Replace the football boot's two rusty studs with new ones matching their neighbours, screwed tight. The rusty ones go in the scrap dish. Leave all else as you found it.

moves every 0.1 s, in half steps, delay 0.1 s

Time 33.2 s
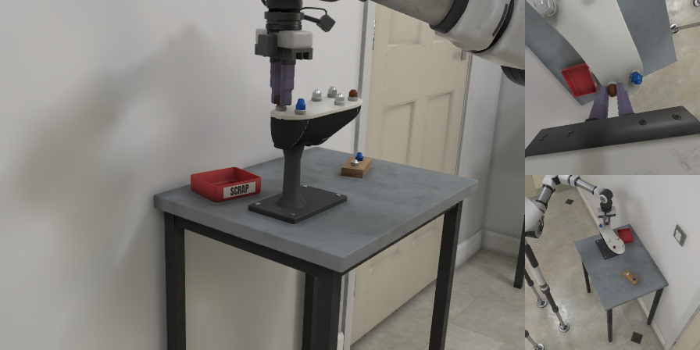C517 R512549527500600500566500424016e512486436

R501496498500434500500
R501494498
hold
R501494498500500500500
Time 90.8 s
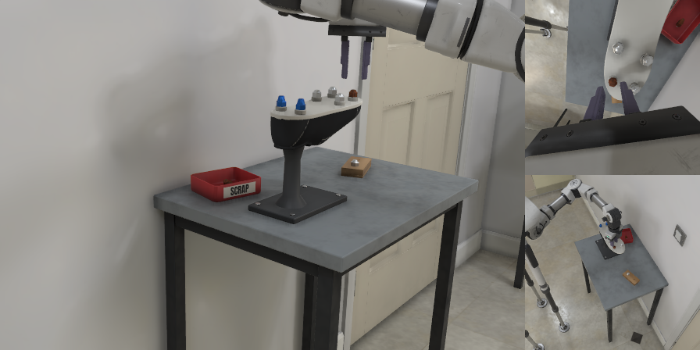C517 R550541559500600500402500517028e513495477

R500510500500500500500
R501522502500502500500
R501530502
R499532502500502500500
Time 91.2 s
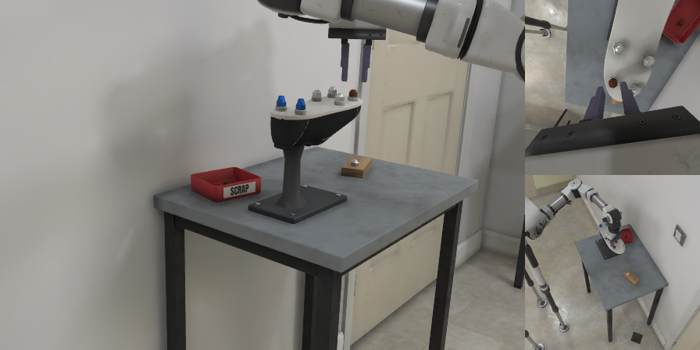C517 R550543559500600500402500518028e513496477

R498528499500502500500
R500520500500502500500
R500510500
hold
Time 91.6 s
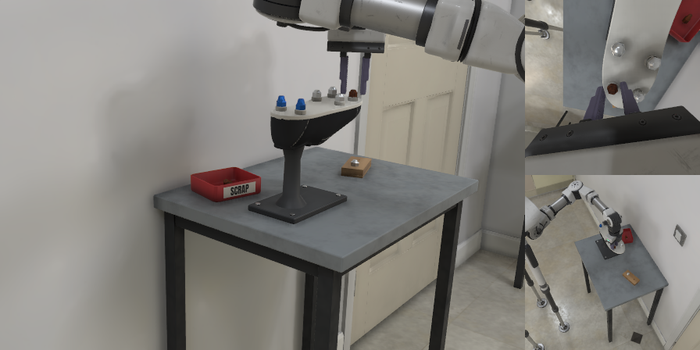C517 R550549559500600500402500519028e513498477

R500500500
hold
R500500500500500500479
hold
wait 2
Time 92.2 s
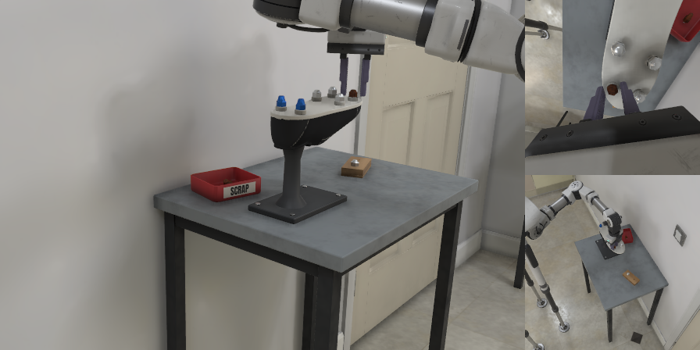C517 R550550559500600500402500520024e513499477

hold
hold
hold
R500500500500492500500
R500500500500482500500
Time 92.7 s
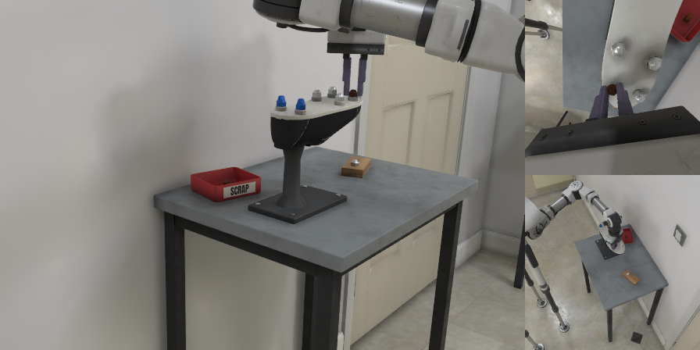C517 R550550559500600500402500519016e513499477

R500500500500466500500
R500500500500448500500
R500500500498422499500
R500500500498402499500e502486499
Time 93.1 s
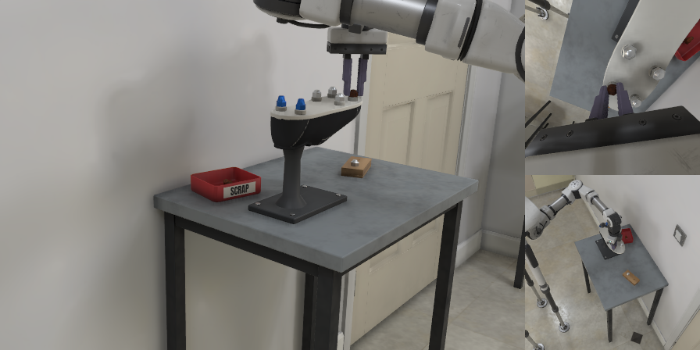C517 R550550559500600500401500488016e513497477

R500500500500394500500
R500500500500392500500
R500500500499390498500
R500500500499390498500
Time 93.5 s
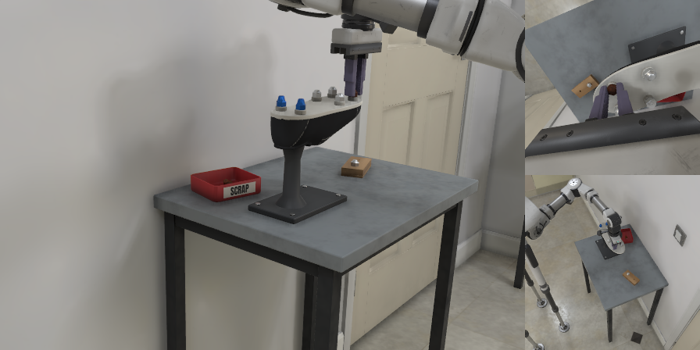C517 R550549559500600500439500421016e514493476

R498500499500392500500e505480497
R498502499500392500500
R499502498499392498500
R499502498499398498500
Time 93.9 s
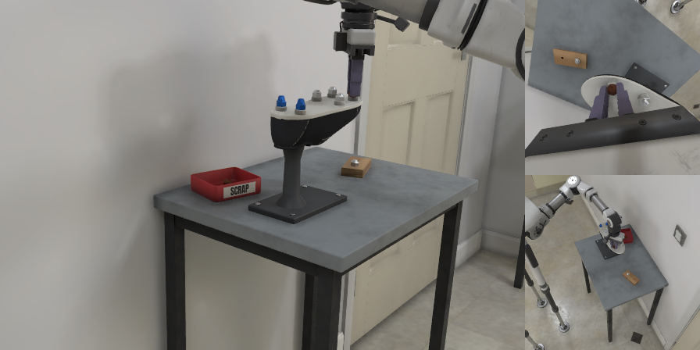C517 R550549559500600500516500401016e515488476

R499502498500436500500
hold
R499502498498496499500
hold
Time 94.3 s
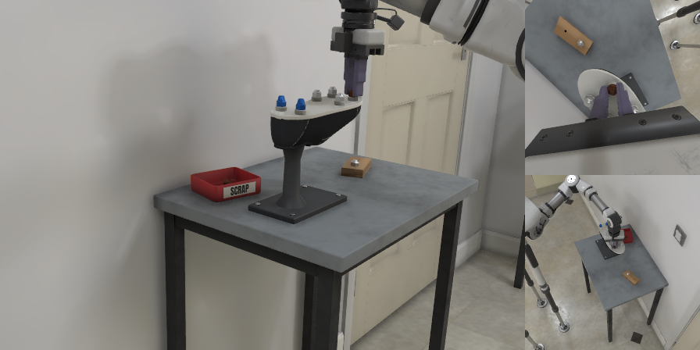C517 R550549559500600500552500415016e516484475

hold
R500500500500500500500
hold
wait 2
R499500498500502500510
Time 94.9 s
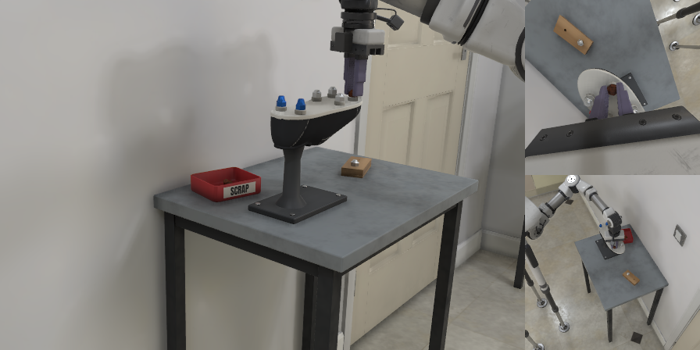C517 R550549559500600500553500415016e517484476

R499502498500504500509
R499502498500506500500
R499502498500508500500
R501500498500526500500
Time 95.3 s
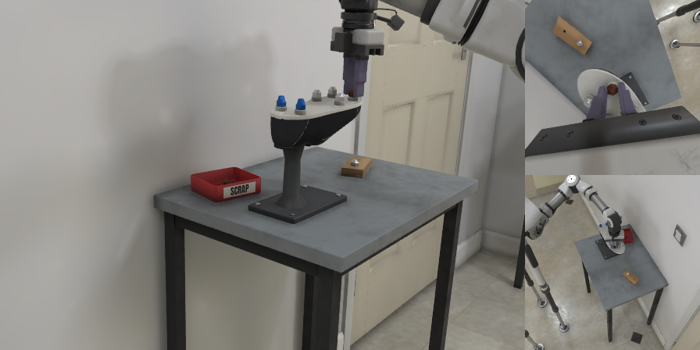C517 R550549559500600500551500414021e516484476

R502500501500548500500
R500500500500576500500
R500500500500598500500
R500500500500608500500
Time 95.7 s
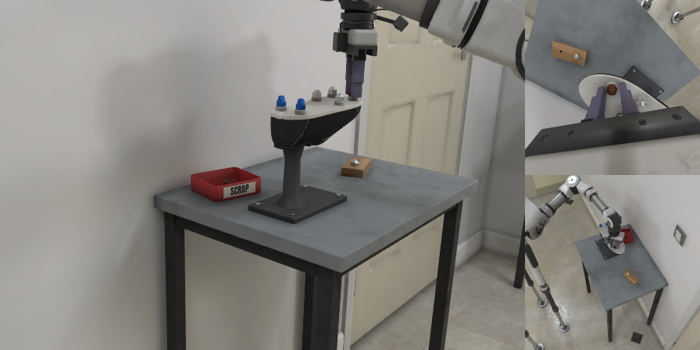C517 R550549559500600500508500400025e515486476

R500500500500612500500
R499498502502612501500
R500500500502612501500
R500500500500612500500
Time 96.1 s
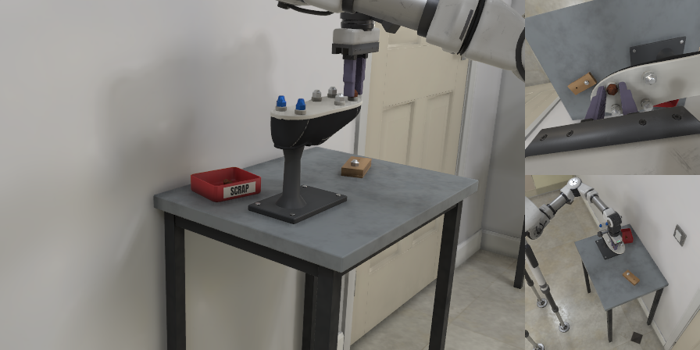C517 R550549559500600500432500427025e514492476

R500500500499610502500
R500500500501610502500
R500500500502612501500
R500500500500612500500
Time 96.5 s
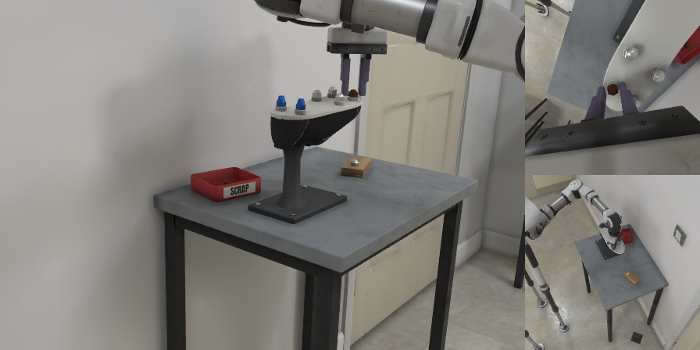C517 R550549559500600500400500501025e513496477

R500500500500610500500e496528505
R500500500500610500500
R500502500499612502500
R500500500501612502500
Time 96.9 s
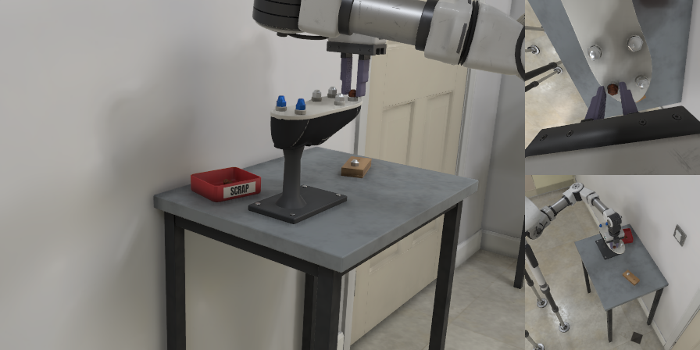C517 R550550559500600500434500575025e512502478

R500500500502610501500
R498500499500610500500
R500500500499612502500
R502500501499612502500
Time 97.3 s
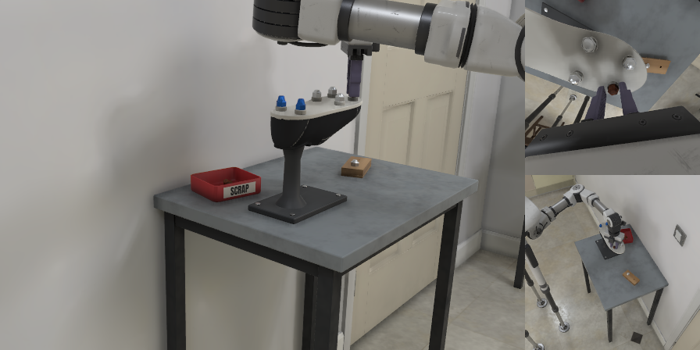C517 R550550559500600500511500599025e512505478

R500500500500610500500e501490498
R500500500500610500500
R500500500499612502500
R500500500501612502500
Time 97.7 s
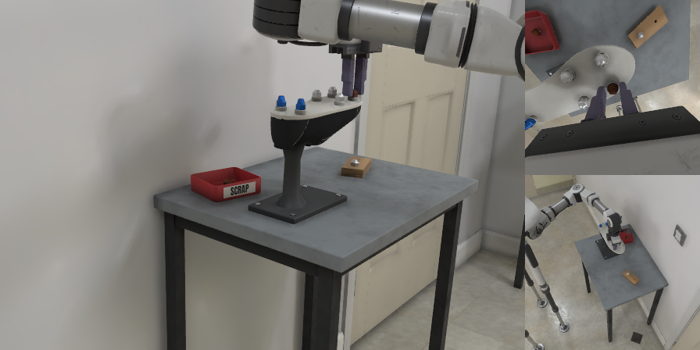C517 R550549559500600500581500559025e512504478

R500500500500604500500
R500500500500564500500
R500500500500522500500
hold
